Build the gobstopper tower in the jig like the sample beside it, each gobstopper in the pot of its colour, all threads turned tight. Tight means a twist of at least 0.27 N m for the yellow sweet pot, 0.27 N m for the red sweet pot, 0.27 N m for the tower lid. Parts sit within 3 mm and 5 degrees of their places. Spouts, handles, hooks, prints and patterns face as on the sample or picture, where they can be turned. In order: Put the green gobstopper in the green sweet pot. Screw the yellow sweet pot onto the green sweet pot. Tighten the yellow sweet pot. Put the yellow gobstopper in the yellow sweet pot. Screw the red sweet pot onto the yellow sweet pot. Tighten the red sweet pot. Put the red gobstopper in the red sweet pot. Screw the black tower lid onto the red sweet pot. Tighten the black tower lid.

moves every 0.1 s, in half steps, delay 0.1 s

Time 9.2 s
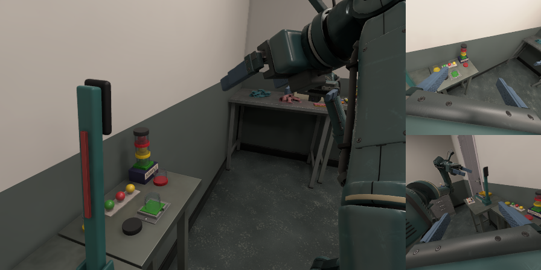C522 R580535423434506425425501566110e651597447 L523518355456549575587503549110e531547266

hold
B503498500
B510493500
B520486500
B530479500
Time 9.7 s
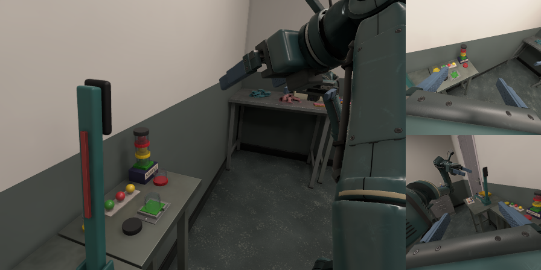C522 R579535426434507425425501566110e650597449 L522518357456549575587503549110e530547268

B539474500
B545470500
B548468500
B550466500
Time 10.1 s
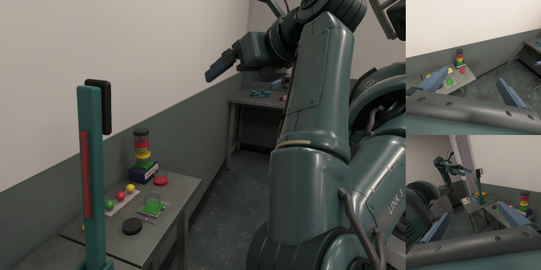C522 R573535446434507425425501566110e644597467 L515518378456549575587503549110e525547286

B549466500
B547468500
B542472500
B535477500
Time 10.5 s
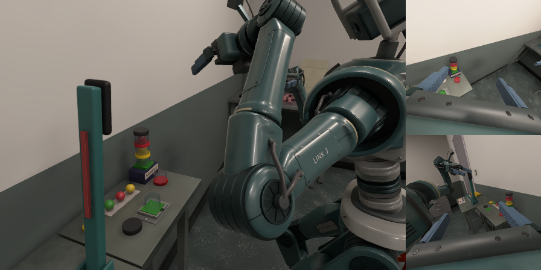C522 R565535471434506425425501566110e637597492 L508518403456549575587503549110e517547311

B526483500
B516489500
hold
hold
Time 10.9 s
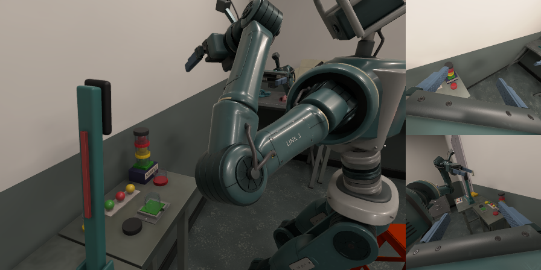C522 R562536483434506425425501566110e632597506 L504518414456549575587503549110e513547324

hold
hold
hold
hold
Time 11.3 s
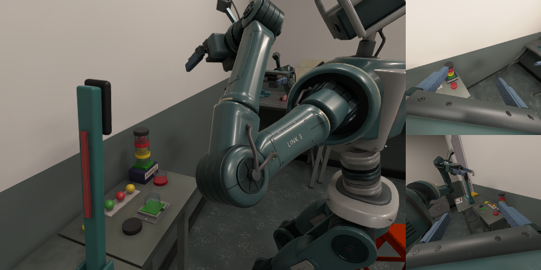C522 R562535482434506425425501566110e632597506 L504518413456549575587503549110e513547324

hold
L489512497498496496460
L477528494496492493460
L460548489492486489460
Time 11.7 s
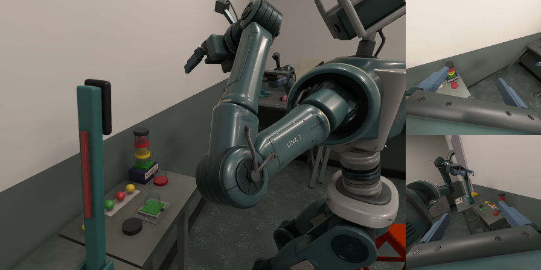C522 R562535482434506425425501566110e632597506 L503520413456551574586502551104e513547325

L446568483489480483460
L430588478486472478460
L419600475484462474468
L414606471483450473500
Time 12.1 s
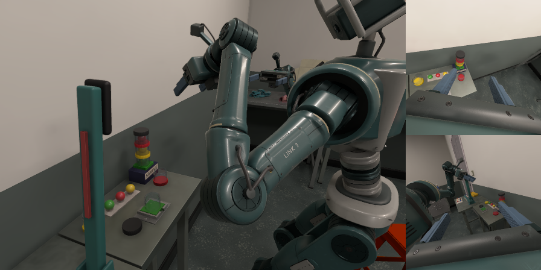C522 R562535482434506425425501566110e632597506 L490536409452563561576495565068e514557327

L412608467482440471500
L412608467486430473500
L412606467489424479500e486484507
L414604466491420487500e478514532
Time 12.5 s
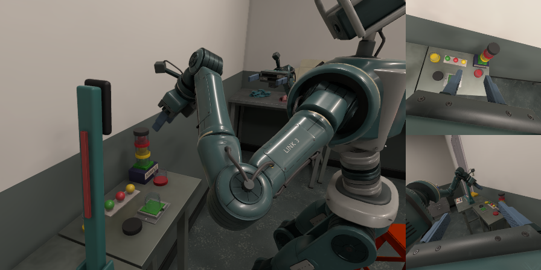C522 R562535482434506425425501566110e632597506 L471559403446579530538491592050e516556324

L412602467492418493500e473526548
L413602469492424502500e475522547
L416600470490432510500e476512544
L421596471489442513500e478508543
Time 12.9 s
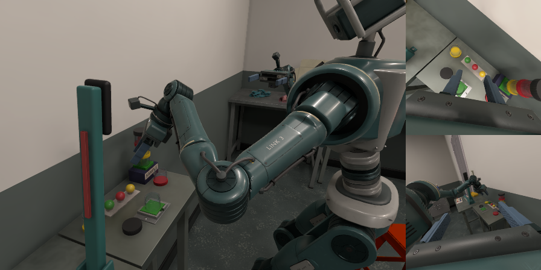C522 R562535482434507425425501566110e632597506 L453582395443582492481497598050e511560332

L426590476490452515500e478504543
L437578479492464515500e480506540
L450562483493472513500e486508534
L469540489496482509500e492504523
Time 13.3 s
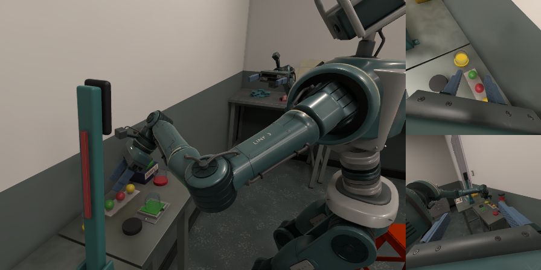C522 R562535482434507425425501566110e632597506 L439600390443575467451501587050e507562342

L484524495499490507500e495500512
L493512499e497498504
hold
hold
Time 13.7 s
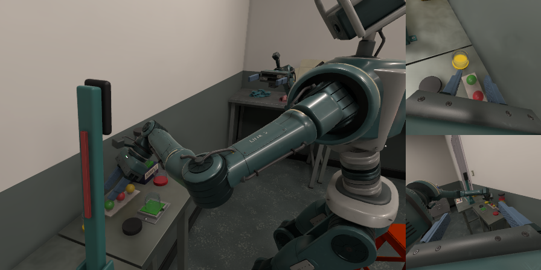C522 R562535482434507425425501566110e632597506 L435605389442572462445500584050e505563345

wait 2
L496518497
L494538497500500500489
L492550498
L492546498
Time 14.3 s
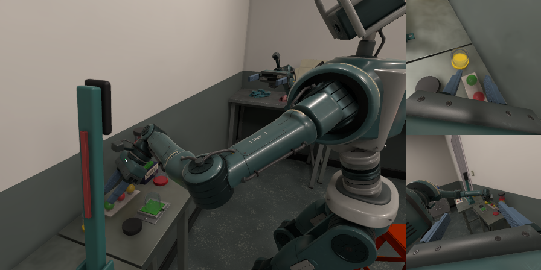C522 R562535482434506425425501566110e632597506 L435609389442572462445500584046e506564346

L495534498
L500518500500500500486
L500506500e497494499
hold
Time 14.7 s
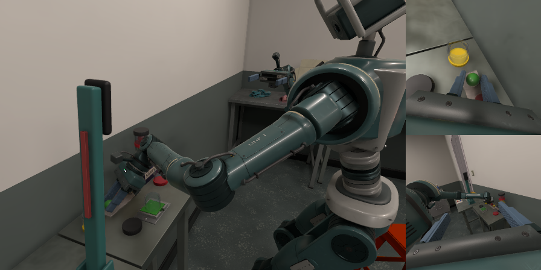C522 R562535482434506425425501566110e632597506 L434616389442572462445500584030e506566347

L500500500500500500495
L500498500
L502490499501504497500
L506478499501508497500
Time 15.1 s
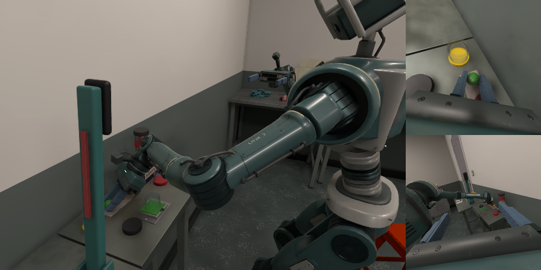C522 R562535482434506425425501566110e632597506 L434616389442572462445500584028e506565347

L519464497501516497500
L533454494503522496500
L550450496503528496500
L564450500503534496500
